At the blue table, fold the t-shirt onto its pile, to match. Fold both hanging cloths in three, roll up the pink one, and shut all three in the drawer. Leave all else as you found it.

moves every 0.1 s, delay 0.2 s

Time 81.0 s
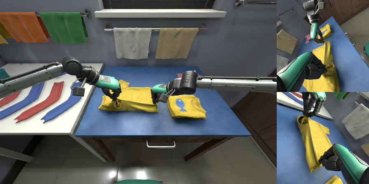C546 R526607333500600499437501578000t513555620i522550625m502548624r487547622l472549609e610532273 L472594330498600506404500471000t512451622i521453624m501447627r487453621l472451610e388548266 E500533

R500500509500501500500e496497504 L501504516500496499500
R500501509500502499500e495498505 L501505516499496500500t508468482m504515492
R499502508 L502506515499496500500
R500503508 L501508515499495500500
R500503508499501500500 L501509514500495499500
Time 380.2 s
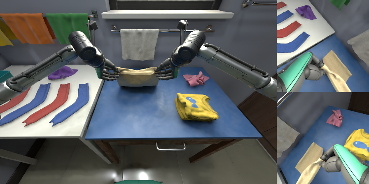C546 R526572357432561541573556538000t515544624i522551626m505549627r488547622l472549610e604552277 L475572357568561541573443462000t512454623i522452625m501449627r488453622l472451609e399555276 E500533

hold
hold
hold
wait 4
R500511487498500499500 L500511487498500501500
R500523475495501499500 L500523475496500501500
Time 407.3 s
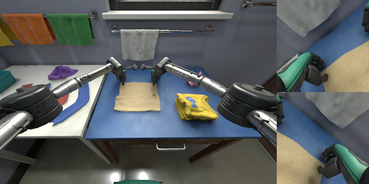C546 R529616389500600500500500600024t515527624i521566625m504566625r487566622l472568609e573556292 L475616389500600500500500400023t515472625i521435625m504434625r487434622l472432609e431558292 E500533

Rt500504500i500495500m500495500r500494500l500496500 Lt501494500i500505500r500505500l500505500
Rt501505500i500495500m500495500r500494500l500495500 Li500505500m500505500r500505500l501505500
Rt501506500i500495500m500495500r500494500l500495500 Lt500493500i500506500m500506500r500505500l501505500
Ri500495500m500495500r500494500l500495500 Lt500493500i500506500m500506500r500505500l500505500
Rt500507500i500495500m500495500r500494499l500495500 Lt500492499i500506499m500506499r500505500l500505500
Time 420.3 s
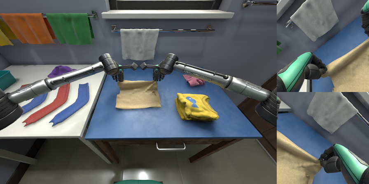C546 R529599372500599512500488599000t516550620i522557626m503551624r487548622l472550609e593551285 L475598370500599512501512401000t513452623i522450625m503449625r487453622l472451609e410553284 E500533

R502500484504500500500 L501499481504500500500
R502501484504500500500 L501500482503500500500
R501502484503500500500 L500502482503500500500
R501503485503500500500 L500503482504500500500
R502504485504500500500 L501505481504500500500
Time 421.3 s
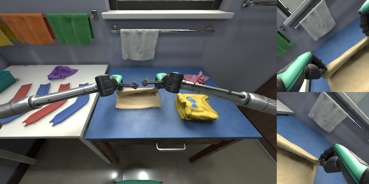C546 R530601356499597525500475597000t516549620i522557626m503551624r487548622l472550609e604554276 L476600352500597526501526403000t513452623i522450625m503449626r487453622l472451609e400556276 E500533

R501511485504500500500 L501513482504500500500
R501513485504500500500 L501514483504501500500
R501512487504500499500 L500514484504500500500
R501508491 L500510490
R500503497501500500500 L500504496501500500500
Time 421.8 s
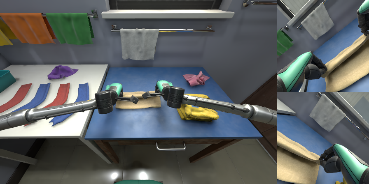C546 R530607348499594533500467594000t516549620i522557626m503551624r487548622l472550609e607557272 L476606343500594533500533406000t513452623i522450625m503449626r487453622l472451609e397560272 E500533

hold
hold
hold
R500501497502500500500 L500501497501500500500
R501502494504500500500 L500502495503500500500
R501505491505500500500 L500505492505500500500
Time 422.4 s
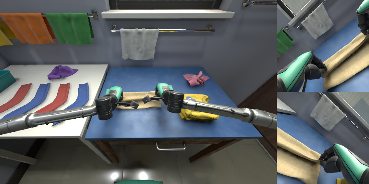C546 R530609347500594534500466594000t516549620i522557626m503551624r487548622l472550609e608559270 L476608341500594534500534406000t513452623i522450625m503449626r487453622l472451609e396562270 E500533

R501505490505500500500 L500505492506500500500
R501506489505500500500e502503495 L500506491506500500500
R501506490506500500500e502502495 L500505491506500500500
R500505491506500500500 L500505492505500500500
R500504492504500500500 L501504493504500500500
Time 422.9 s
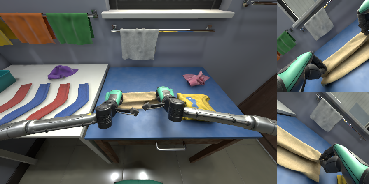C546 R531611343500591541500459591000t516549620i522557626m503551624r487548622l472550609e609561268 L476611338500591542500542409000t513452623i522450625m503449626r487453622l472451609e396564268 E500533

R500502495
R500501498501500500500
hold
hold
R500499498 L500499498
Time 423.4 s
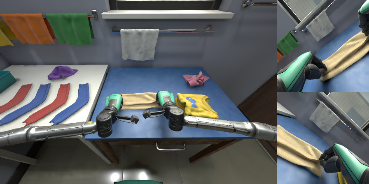C546 R531613340500588547500453588000t516549621i522557626m503551624r487548622l472550609e610562266 L477613336500588547500547412000t513451623i522450625m503449626r487453622l472451609e396566267 E500533

R500498496t502515492i498484493m501497498r500504500l499504501 L500498497t505480489i498512494m501505496r500495500l499496500
R500498495t500496500i498497497m501507500r500511501l499508500 L500498496t503502499i500497499m500494499r499486501l499490501
R500498496t499481504i498506499m500513502r500514500l500514500 L499498497t502518502i500489501m500489500r500485500l500484500
R500498496t498478504i498507499m500514502r501510499l500510500 L499499497t502520502i500488500m501489501r501491499l500488500
R500498496t498481503m500510501r500508499l500507500 L500498496t501515502m501491501r501493499l501494499
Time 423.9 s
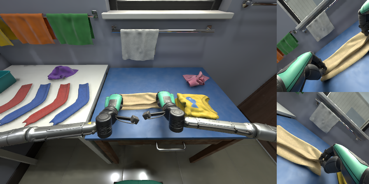C546 R531612339499588547500453588000t517548620i522560626m504554624r487555622l471556609e610562266 L477612335500588547500547412000t513453622i521446625m503446624r487444622l471444610e395566267 E500533

R500498495t499493501i500503500m500503500l501505500 L501498496r500496500l501496500
R500498496t500499500 L500498497
R500499497t500502500m500499500 L500499498l500498500
hold
Rt500501500
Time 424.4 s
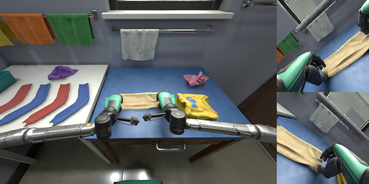C546 R531611337499588547500453588023t515527624i521565625m504566625r487565621l472567610e611562265 L477611333500588547500547412020t515471625i521436626m504435626r488435622l473433610e395566266 E500533

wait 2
R501496499497500500500 L499497499498500500500
R501493497495500500500 L499493498495500500500e498492504
R501490495493500500500 L499490497492500500500
R501490494491500500500 L499489497491500500500
R501488495490500500500 L498488497491500500500
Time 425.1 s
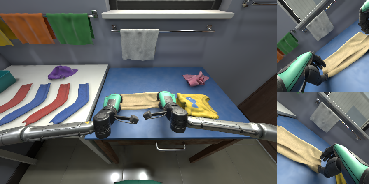C546 R531610336499590543500457590021t515529624i521565625m504565625r487566621l473567610e611561265 L476610332500590543500543410021t515471625i521436626m504435626r487435622l472433609e394564266 E500533

R501488494490500500500 L498488497491500500500
R501490494492500500500 L499490496491500500500
R501492495493500500500 L499492497493500500500
R500495497 L499495498496500500500
hold
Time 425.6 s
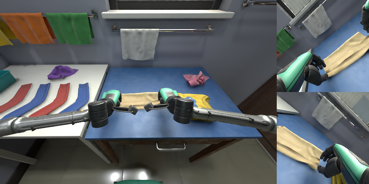C546 R532605332499596529500471596021t515529624i521565625m504565625r487566621l473567610e613557266 L476604330500596528500528404021t515471625i521436626m504435626r487435622l472433609e393560268 E500533

hold
hold
R498500506495499502500t500497500i500503500m500503500r500503500l500503500e498494504 L502500504495500499500t500502500i500498500m500498500r500498500l500498500
R496500512490499503500t500495500i500505500m500505500r500505500l500505500 L504500508490501497500t500505500i500495500m500495500r500495500l500495500
R494499515487499504500 L505499511488501495500r500495500
R494500513487499505500 L504500510487501495500
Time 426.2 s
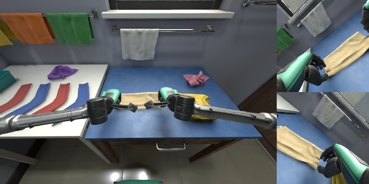C546 R531604332499597524500476597022t515528624i521566625m504566625r487566621l473568610e612555267 L476604330501597524500524403022t515472625i521435626m504435626r487435622l472432609e393559268 E500533

R495499513488500505500 L504499509488500495500
R496499512489500504500 L504499508489500496500
R495499511489500504500 L504499507489500496500
R496499510490500504500 L503500507489500496500
R496500509490500503500 L503500507489500497500
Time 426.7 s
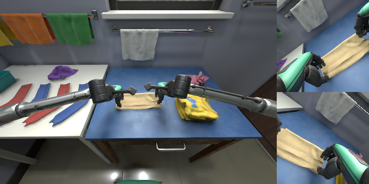C546 R528604339491600502500497600031t515524624i521570625m504570625r487571621l473572610e608554272 L478604334509600503500503400031t515476625i521431626m504430626r487430622l472428609e396557272 E500533

R497501508490500502500 L502500506490500498500
R498500507490500501500 L502500506491500499500e507495509
R499501506491500501500 L501501505491500499500
R500502506491500500500 L501502505491500500500
R500502505491500500500 L500502504491499500500
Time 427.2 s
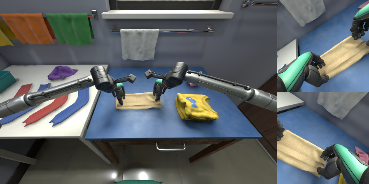C546 R526604342486598484499516599031t515524624i521570625m504570625r487571621l473572610e604553276 L480604337514598484500484401031t515476625i521431626m504430626r487430622l472428609e399556276 E500533

R500504504491500500500e491497507 L500505503491500500500
R500506503492500500500e491498507 L500507503492500500500
R500508503492500500500e491500506 L500508503492500500500
R500510503492500500500 L500510503492500500500
R500510502493500500500 L500510503493500500500
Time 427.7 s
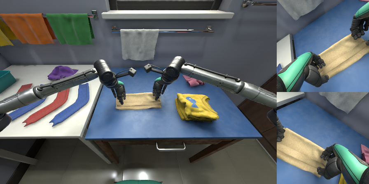C546 R526606344486594469499531595031t515524624i521570625m504570625r487571621l473572610e599552280 L480606338514594469500469405031t515476625i521431626m504430626r487430622l472428609e404556279 E500533

R500510501494500500500 L501510502494500500500
R500506500496500500500 L500506501496500500500
hold
L500499499
L500499499
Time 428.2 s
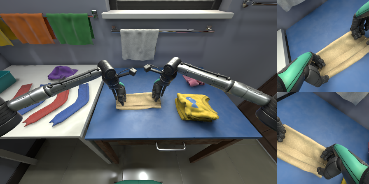C546 R526611345486590459499542591031t515524624i521570625m504570625r487571621l473572610e595554283 L480611339514590459500458409031t515476625i521431626m504430626r487430622l472428609e408557282 E500533

hold
R500500498 L500500499
R500500495 L500500496
R501500493 L500500493
R501500492 L500499492
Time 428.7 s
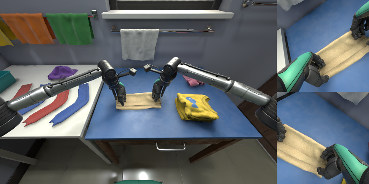C546 R526611344486590458499542591031t515524624i521570625m504570625r487571621l473572610e595554283 L480611339514590458500458409031t515476625i521431626m504430626r487430622l472428609e408557281 E500533

R500500491 L500499492
R499500491 L500499492
R500499491 L500500492
R500499491 L500499492
R500498491 L500499492
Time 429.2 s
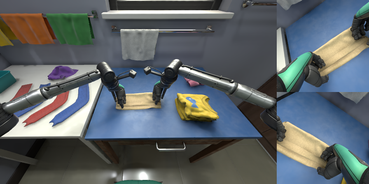C546 R526611340486590458499542591031t515524624i521570625m504570625r487571621l473572610e597554281 L480611335514590458500458409031t515476625i521431626m504430626r487430622l472428609e406558280 E500533

R500498491 L500498492
R500497491 L500498492
R500497491 L500497492
R500497492 L500497493
hold
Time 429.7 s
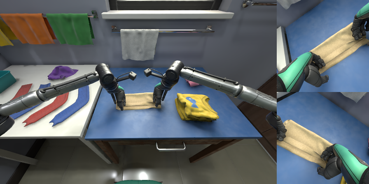C546 R526610336486590458499542591031t515524624i521570625m504570625r487571621l473572610e600554279 L480610331514590458500458409031t515476625i521431626m504430626r487430622l472428609e404558279 E500533

hold
hold
hold
R500500497 L499496499
R499500495 L498493498
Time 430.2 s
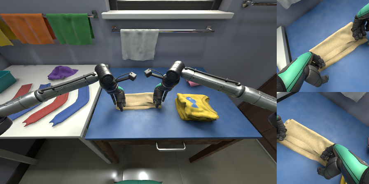C546 R526610334486590458499542591031t515524624i521570625m504570625r487571621l473572610e601554278 L480610330514590458500458409031t515476625i521431626m504430626r487430622l472428609e403558278 E500533

R499501494 L496491499
R498501494 L494491499
R497501495 L493491499
R497500496 L493491499
R496500497 L492492500
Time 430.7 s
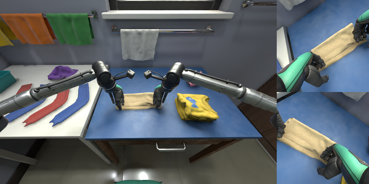C546 R526610332486590458499542591031t515524624i521570625m504570625r487571621l473572610e601555278 L478606329514590458500458409031t515476625i521431626m504430626r487430622l472428609e402557278 E500533

R494500498 L490492501501500500500
R491500498 L488492501502500500500
R490499498e494498505 L487491501503500500500
R488499498e493497506 L485491501504500500500
R486499499 L483491502505500500500
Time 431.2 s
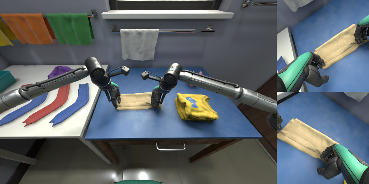C546 R523610331486590458499542591031t515524624i521570625m504570625r487571621l473572610e600555279 L474602329514591460500460409031t515476625i521431626m504430626r487430622l472428609e398555275 E500533

R484500499 L481492502506500500500
R483500499 L479492503506500500500
R481500499 L478492503507500500500
R481500499 L479493503507500500500
R488499500 L486495501e490493489
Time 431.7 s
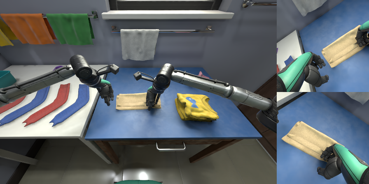C546 R515611330486590458499542591031t515524624i521570625m504570625r487571621l473572610e596555282 L464598331514594469500469405031t515476625i521431626m504430626r487430622l472428609e392552269 E500533

R495499500
hold
hold
L500500500
hold
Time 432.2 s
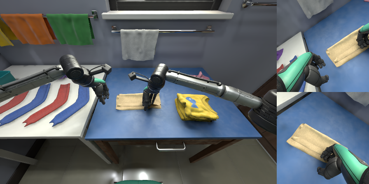C546 R511611330486590458499542591031t515524624i521570625m504570625r487571621l473572610e592556284 L460597332514596474500474404031t515476625i521431626m504430626r487430622l472428609e388550265 E500533

R501498501500500498500
R503495504500498495500
R504493508500497494500
R505494509500498495500
R505497511500499497500
R504498513
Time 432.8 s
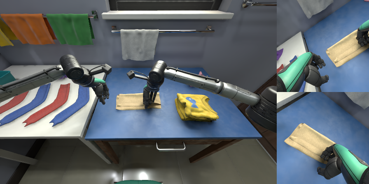C546 R512609333492590458500542591031t515524624i521570625m504570625r487571621l473572610e590554286 L460597332514595474500474404031t515476625i521431626m504430626r487430622l472428609e388550265 E500533

R503500515
R502501516
R502501515
R501501513
R501502510
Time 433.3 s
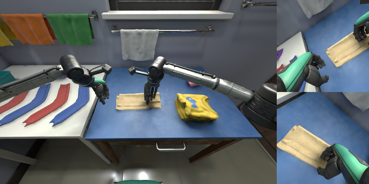C546 R514609340494590458500542591031t515524624i521570625m504570625r487571621l473572610e587553287 L460597332514595474500474404031t515476625i521431626m504430626r487430622l472428609e388550265 E500533

R500503506
R500504503
R500505502
R500505502
R500506501
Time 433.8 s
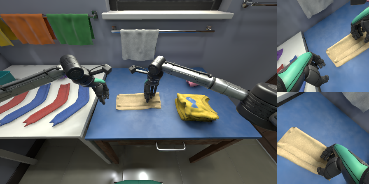C546 R514610343494590458500542591031t515524624i521570625m504570625r487571621l473572610e585554288 L460597332514595474500474404031t515476625i521431626m504430626r487430622l472428609e388550265 E500533

R500505500
hold
hold
R501500500
hold
hold
